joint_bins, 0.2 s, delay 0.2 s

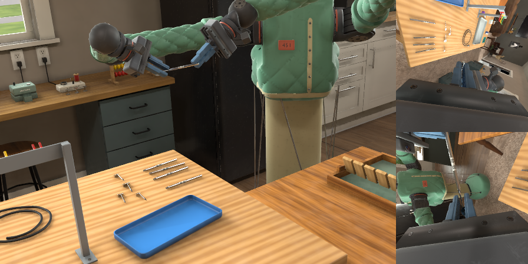R joints 81 66 -67 90 -37 109 -22, 695 -437 1097, -47 67 -57, 67 -15 -73, 13. L joints 120 9 -107 102 65 -36 -23, 748 -322 1132, 53 -62 -58, 36 -45 82, 5. Torso joints 578. Camera 2005 -106 1402, -92 -17 -36, -15 99 -6

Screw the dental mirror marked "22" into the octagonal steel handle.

133 139 131 153 86 101 126 29 122 123 140 109 179 94 96 0 128
